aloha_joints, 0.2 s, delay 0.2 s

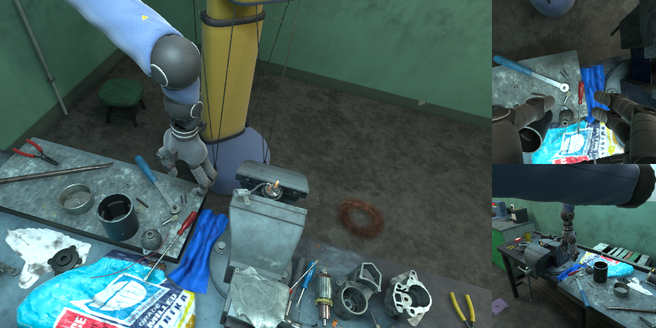R joints 63 71 -74 95 -81 -10 84, 668 -610 213, 1 -1 -100, 88 48 0, 64, tips 0 -44 171, 15 43 172, -15 42 172. Torso joints 908. Camera 1108 -788 861, -49 42 -76, 51 85 13
[1.105, 1.236, -1.292, 1.666, -1.418, -0.179, 1.465, 0.42, 0.000, -0.044, 0.171, 0.015, 0.043, 0.172, -0.015, 0.042, 0.172, 0.908]

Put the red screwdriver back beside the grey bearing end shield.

done
